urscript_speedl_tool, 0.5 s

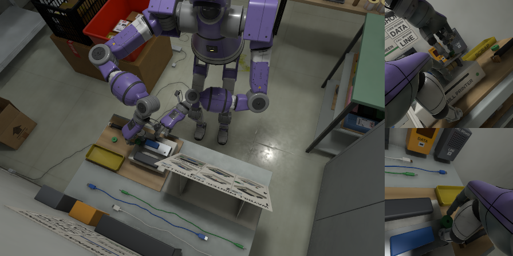R -302 978 437, 1 100 -1, -91 0 -42, 18, tips 15 23 124, 15 70 126, 6 44 74, -10 40 66. L -198 1034 497, -36 85 -38, 59 52 62, 60, tips 15 -9 124, 24 -85 126, 7 -84 125, -10 -40 66. Base. Camera 1086, -5 89 45, 100 6 0

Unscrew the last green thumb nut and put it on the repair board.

speedl(in_tool([-0.001, 0.001, 0.000, -0.01, -0.01, 0.04]), a=5) # right
rq_move(207) # right
set_thumb([0.000, 0.000, 0.000]) # right
set_index([0.000, 0.000, 0.000]) # right
set_middle([0.000, 0.000, 0.000]) # right
set_ring([0.000, 0.000, 0.000]) # right
speedl(in_tool([0.000, 0.000, 0.000, 0.00, 0.00, 0.00]), a=5) # left
rq_move(134) # left
set_thumb([0.000, 0.000, 0.000]) # left
set_index([0.000, 0.000, 0.000]) # left
set_middle([0.000, 0.000, 0.000]) # left
set_ring([0.000, 0.000, 0.000]) # left
set_base([0.000, 0.000, 0.000])
